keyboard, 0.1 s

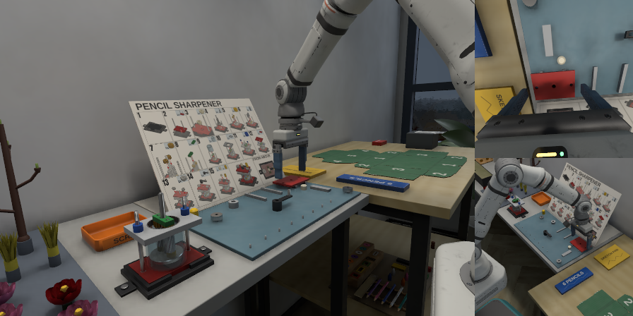R 147 194 793, -1 100 0, -71 0 -70, 107. Camera 245, -1 19 98, 100 5 0

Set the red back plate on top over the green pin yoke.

> f4
